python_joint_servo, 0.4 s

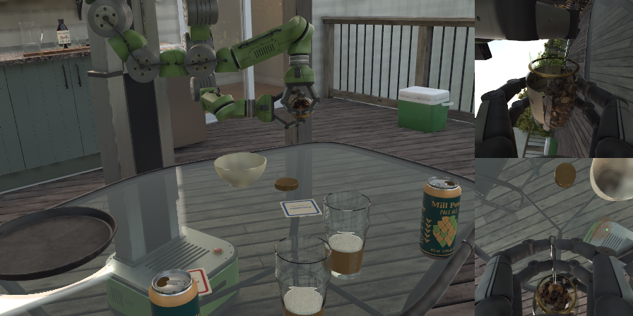R joints -39 31 47 31 109 142 -51, 553 103 155, 14 -20 -97, -87 -49 -3, 4, tips 18 -11 131, 18 9 131, -18 8 130, -18 -9 131. L joints -35 -37 45 87 69 85 -106, 498 197 150, 80 59 -4, 11 -22 -97, 66, tips 19 41 146, 18 -41 146, -18 -42 146, -18 40 146. Torso joints 606. Camera 1283 -1107 518, -60 73 -33, 78 62 -5
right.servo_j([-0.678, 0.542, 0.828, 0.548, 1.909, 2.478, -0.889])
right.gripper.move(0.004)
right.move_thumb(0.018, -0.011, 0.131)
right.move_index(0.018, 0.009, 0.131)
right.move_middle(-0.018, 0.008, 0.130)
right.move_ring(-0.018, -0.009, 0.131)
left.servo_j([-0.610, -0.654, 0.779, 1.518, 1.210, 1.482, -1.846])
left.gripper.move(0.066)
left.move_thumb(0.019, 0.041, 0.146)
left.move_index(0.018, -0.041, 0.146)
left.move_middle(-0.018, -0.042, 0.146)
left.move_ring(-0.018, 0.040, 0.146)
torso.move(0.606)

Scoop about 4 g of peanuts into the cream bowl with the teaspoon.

right.servo_j([-0.653, 0.536, 0.827, 0.580, 1.992, 2.495, -0.893])
right.gripper.move(0.000)
right.move_thumb(0.018, -0.008, 0.129)
right.move_index(0.018, 0.003, 0.127)
right.move_middle(-0.018, 0.004, 0.129)
right.move_ring(-0.018, -0.005, 0.129)
left.servo_j([-0.611, -0.655, 0.781, 1.519, 1.210, 1.483, -1.847])
left.gripper.move(0.051)
left.move_thumb(0.019, 0.002, 0.134)
left.move_index(0.018, 0.010, 0.127)
left.move_middle(-0.018, 0.010, 0.127)
left.move_ring(-0.018, -0.009, 0.128)
